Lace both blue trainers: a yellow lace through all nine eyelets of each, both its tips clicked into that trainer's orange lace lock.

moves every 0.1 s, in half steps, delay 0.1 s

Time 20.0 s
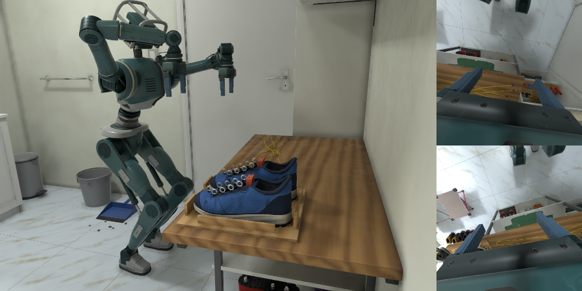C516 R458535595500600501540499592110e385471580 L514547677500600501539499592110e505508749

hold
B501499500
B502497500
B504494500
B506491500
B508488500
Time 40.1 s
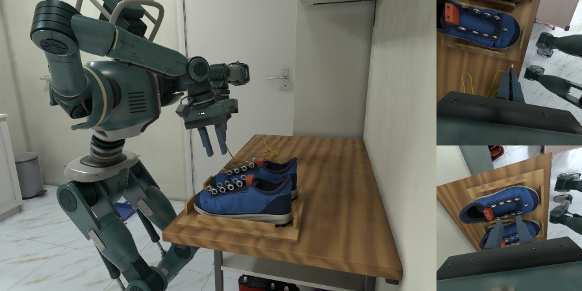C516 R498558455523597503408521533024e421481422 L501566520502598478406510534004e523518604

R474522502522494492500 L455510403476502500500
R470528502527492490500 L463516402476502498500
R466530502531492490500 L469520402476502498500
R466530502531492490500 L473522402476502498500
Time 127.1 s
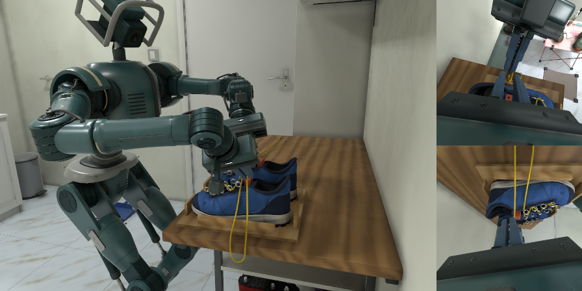C516 R515563430541565564409530528004e419533409 L516562437502573432405523522018e515526549

L499502492502500500500
hold
hold
L500500500500500500482
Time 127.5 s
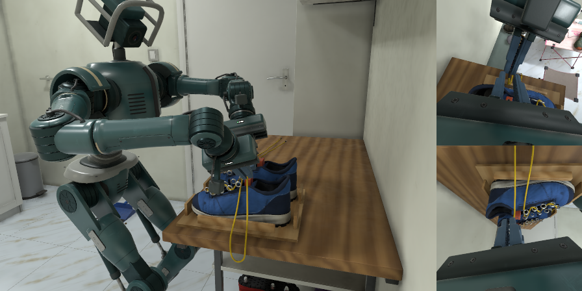C516 R515563430541565564409530528004e419533409 L516563435502575433405523523018e513526547

hold
hold
hold
hold
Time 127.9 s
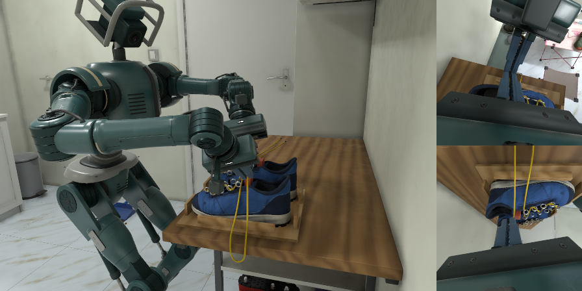C516 R515563430541565564409530528004e419533409 L516563435502575433405523523004e513526546

hold
R500500500500500500510
R500500500500500500506
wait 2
R497502490 L500498502
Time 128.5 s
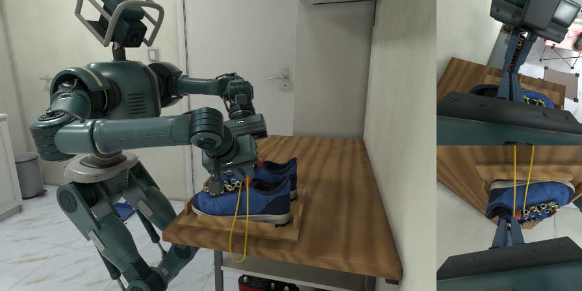C516 R515563430541565564409530528010e419533409 L516563435502575433405523523004e513526546

R494510470 L502496506500498502500
R491512461500500500520 L502494506501492508500
R492508469 L500498504501480518500
R490502477 L500500502500466532500
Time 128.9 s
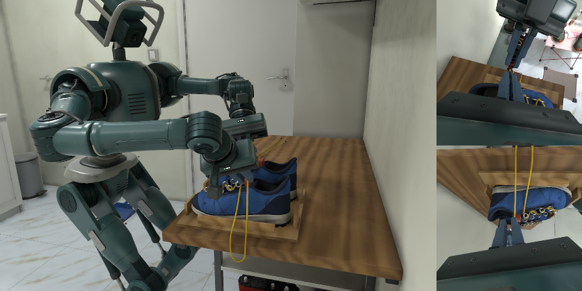C516 R514564426541565564409530528013e419533409 L516562436502575434404521521004e513525547

R488500477 L500500504501452546500
R486498475 L500500504502442554500
R484496475 L500500502502436558500
R484496475 L500500502502436560500
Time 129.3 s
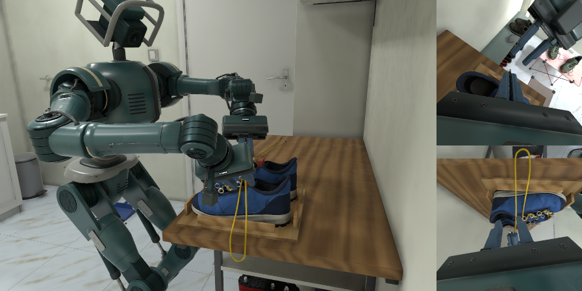C516 R511565421541565564409530528030e418533409 L516562437501576435401491488004e513526547

R484496475 L500500504500436560500
R484496475 L500502504500434560500
R484496475 L500500502502434562500
R484498475 L498500502502436562500
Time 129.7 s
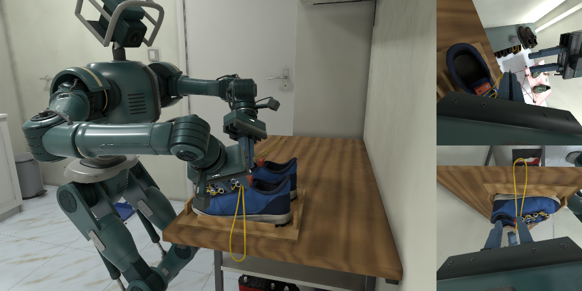C516 R508564415541565564409531528030e416532408 L516562437499576435430453446004e513527547

R484498475 L498500502504436560500
R484496475 L500502504504434560500
R486496475 L500500502506434560500
R486498475 L500500504506434560500
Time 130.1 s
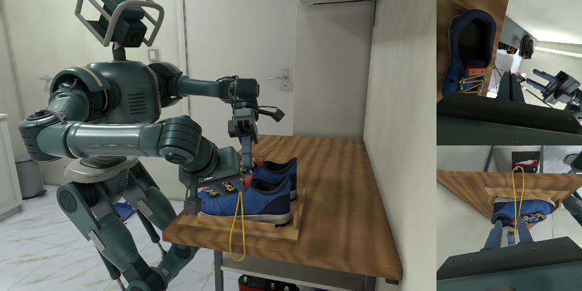C516 R505563410541565564409531528030e415532408 L516562438495577436487436424004e513528547

R484498475 L500500502506434560500
R484496475 L500500504508434558500
R484496475 L500500502508434560500
R484496475500500502500 L500500502506434560500
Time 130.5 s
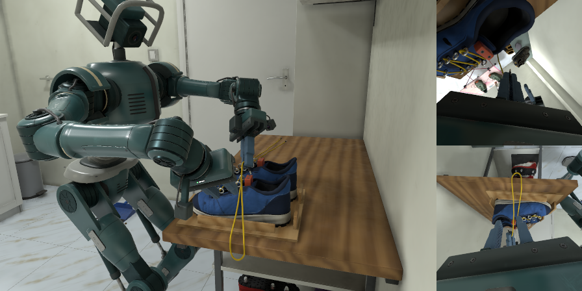C516 R501562405542565564409531528030e414532408 L516562439493578437549448430004e513529547

R484496475 L500502504506434560500
R486498479 L500500506508442552500
R489498483 L501500508509454541500
R493498486 L503502520518470527500
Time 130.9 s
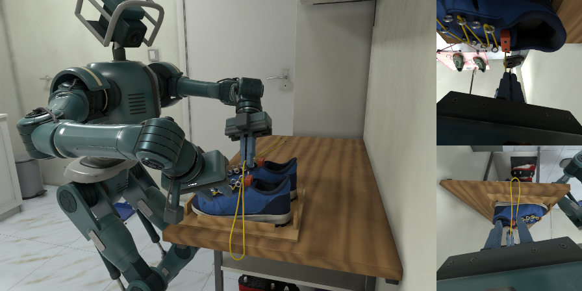C516 R498562400541565564409530528030e415531408 L516562439490577437590480462004e513530547

L507506540531486514500
L505510544532498506500
L504514530522502500500
L503516512510502499500
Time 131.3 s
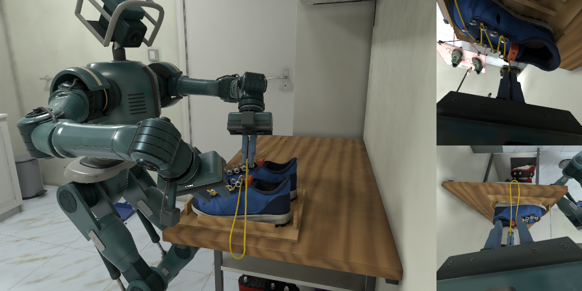C516 R497561398541565564409530528030e415531408 L517564447488587452596499473004e513526546

hold
L500502500
hold
hold
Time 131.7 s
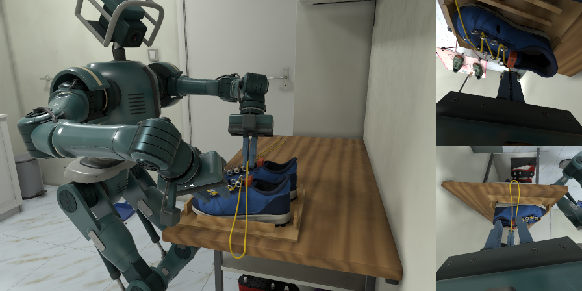C516 R497561398541565564409530528030e415531408 L518565447488588455596499473004e512526546

hold
hold
hold
hold
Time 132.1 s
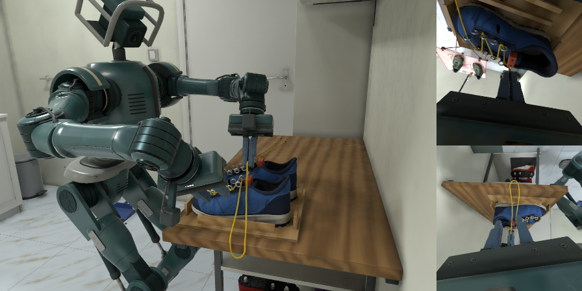C516 R497561398541565564409530528030e415531408 L518565447488588454596499473004e512526546

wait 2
L500504502502500500500
L500510502
L498512502
L498510500
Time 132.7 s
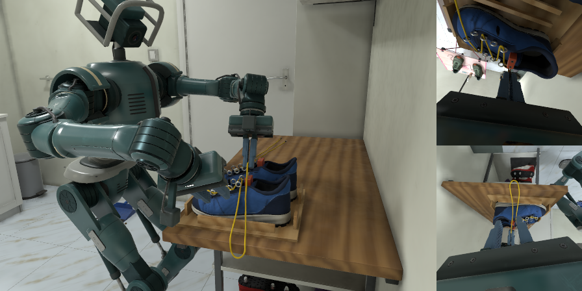C516 R497561398541565564409530528030e415531408 L518566448488589455596499473004e512527546

L500506498
L500506496
hold
L500504498
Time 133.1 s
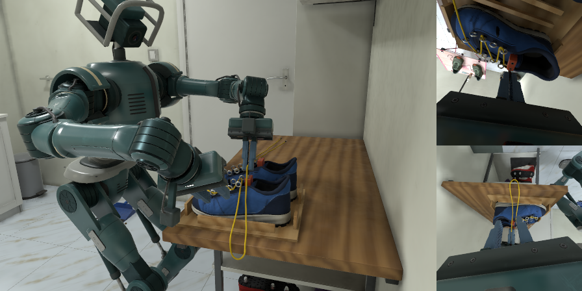C516 R497561398541565564409530528030e415531408 L517568447488589455596499473004e512527545

L500504498
L500506496
hold
L500506500
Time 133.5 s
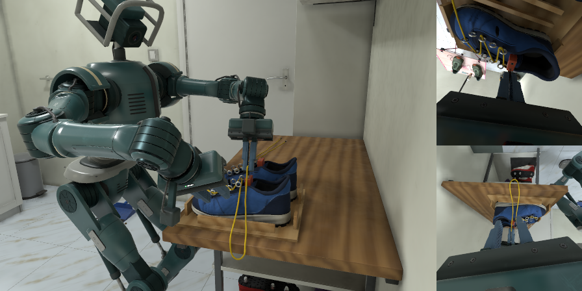C516 R497561398541565564409530528030e415531408 L518568447488589455596499473004e512528545

R500502498
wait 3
L500504500
L500506500
R500500500 L500508500
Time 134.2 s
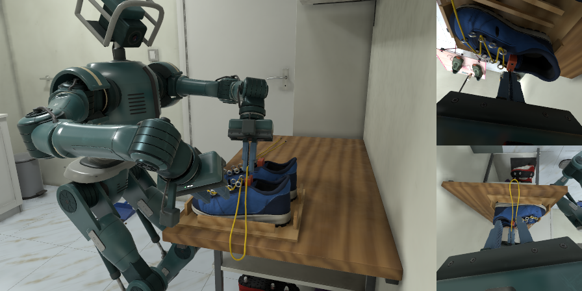C516 R497561398541565564409530528030e415531408 L518568447488588455596499473004e512528545

L500510500
L500514502
L500516502
L500518502
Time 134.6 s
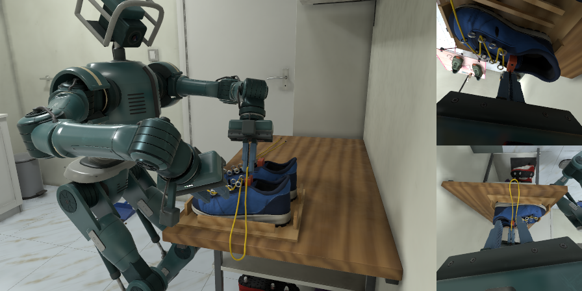C516 R497561398541565564409530528030e415531408 L518569447488588454596499473004e512528546

L500518500
hold
hold
hold
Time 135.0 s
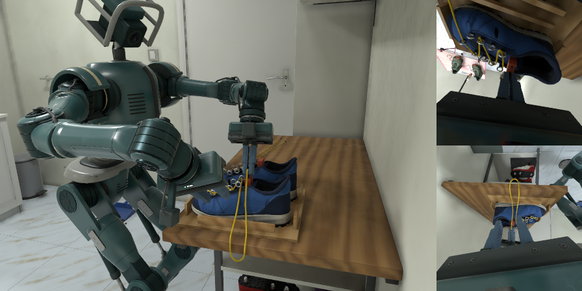C516 R497561398541565564409530528030e415531408 L518570447488588455596499473004e512529546

L500502500
L500498500
L500496500
hold
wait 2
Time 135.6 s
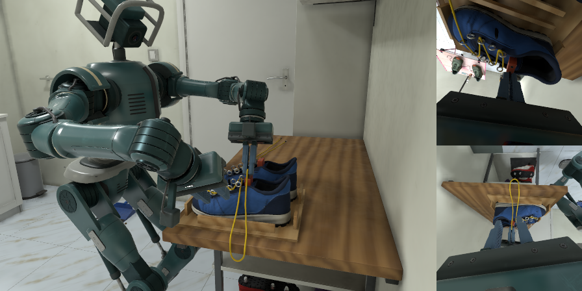C516 R497561398541565564409530528030e415531408 L518570447488589455596499473004e512529545

hold
L500500500
L500502500500500500510
L500502500500500500505
L500500502
L500496504
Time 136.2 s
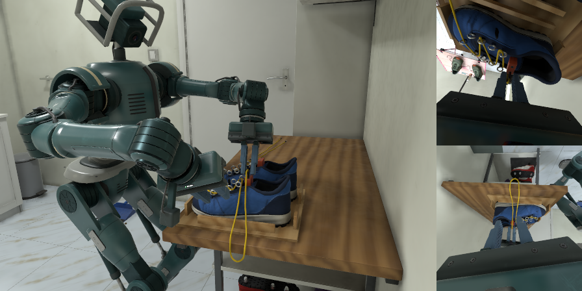C516 R497561398541565564409530528030e415531408 L517570447488589455596499473009e512529545

L503492510
L505488516
L508482524
L508476531
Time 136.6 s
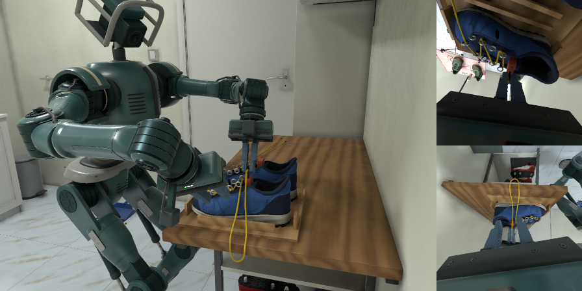C516 R497561398541565564409530528030e415531408 L518569449488589455596499473008e513528547

L509472535500500500522
L505466542
L498456550500500500540
L495444567500500500537
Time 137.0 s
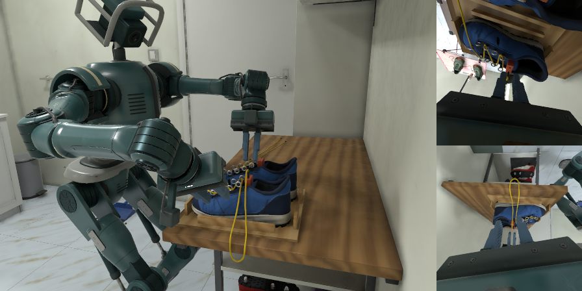C516 R497561398541565564409530528030e415531408 L520562458489589455596499473023e519525557

L498442582
L505456598
L512476607
L516490611
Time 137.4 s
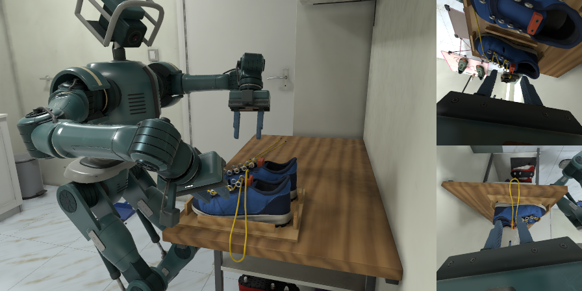C516 R497561398541565564409530528030e415531408 L519552473489589455596498473055e523522570

L518494611
L518496611
L520502613504502500500
L520510613506504500500
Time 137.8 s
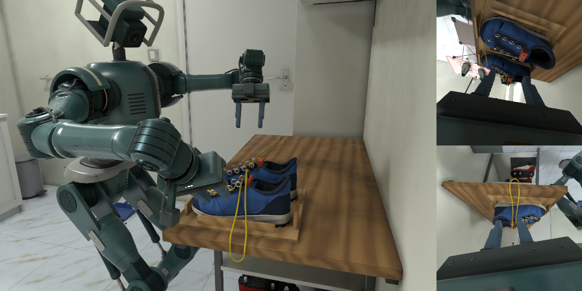C516 R497561398541565564409530528030e415531408 L523550499489589455596498473056e525524598

L520522611508506497500
L520534611512508495500
L522542609516508495500
L522546607518508495500
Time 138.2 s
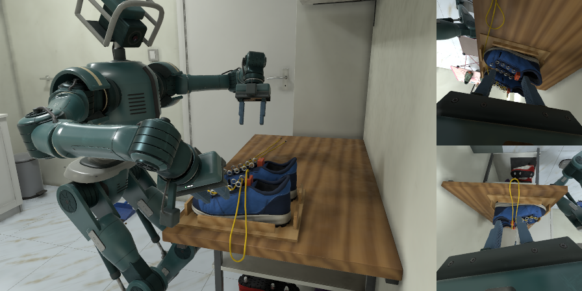C516 R497561398541565564409530528030e415531408 L527554520490591460595497470056e521526612

L521548605518510495500
L519550605518510493500
L521550605518510493500
L522548607518510493500
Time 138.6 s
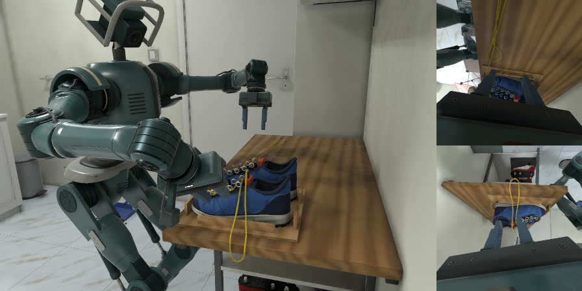C516 R497561398541565564409530528030e415531408 L532565545492596473593497462056e513528630

L522548607518508493500
L521548605518508493500
L521548605518510493500
L521548605518510493500
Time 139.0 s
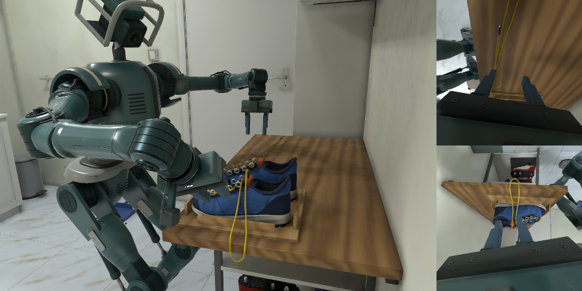C516 R497561398541565564409530528030e415531408 L537575567495599485590498456056e504529642

L521548603518508493500
L519544597516508493500
L516542583514508495500
L512548557510506497500
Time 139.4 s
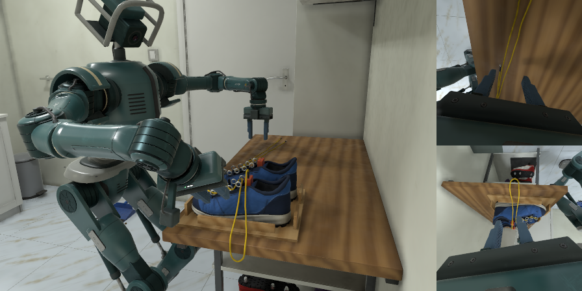C516 R497561398541565564409530528030e415531408 L541585588500600497586499450056e495528649

L508554530506502498500
L503552512
L500542504
L500522500
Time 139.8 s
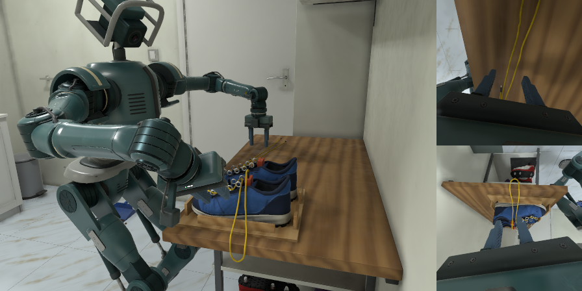C516 R497561398541565564409530528030e415531408 L542594594501600500585500448056e494529650

L500508500
hold
hold
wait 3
L502510494500500500483
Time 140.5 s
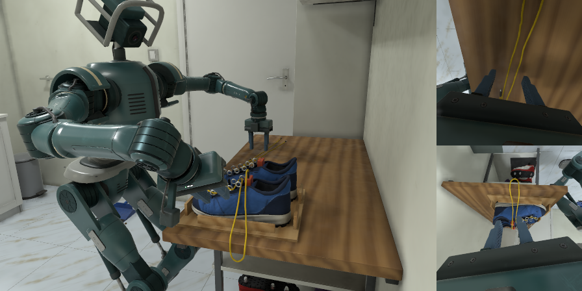C516 R497561398541565564409530528030e415531408 L542597594501600500586499448056e494530650

L501520488500502500500e510502493
L501522486e511502491
L501516488e510498493
L500510494e504500498
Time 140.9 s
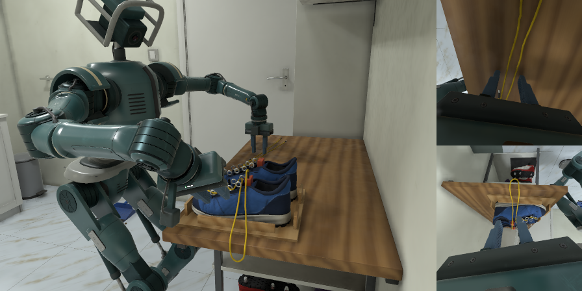C516 R497561398541565564409530528030e415531408 L543601592501600500585500447039e496530649

hold
hold
hold
hold
L500504498
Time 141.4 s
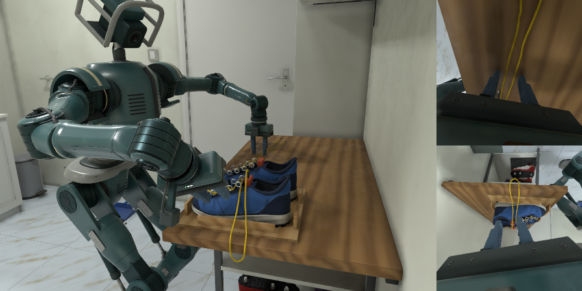C516 R497561398541565564409530528030e415531408 L543601591501600500585499447039e497531648

L500506496
L500508496
L498508496
L498508496
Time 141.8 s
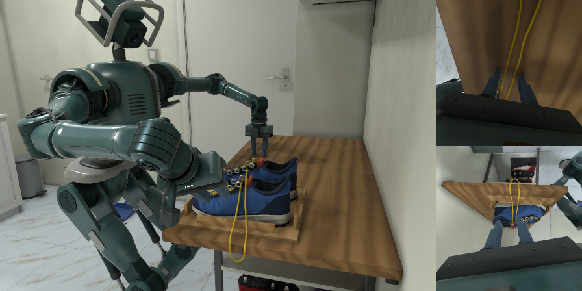C516 R497561398541565564409530528030e415531408 L543603591501600500585499447039e497531648

L498506496
L500506496
L500508496
L500500500
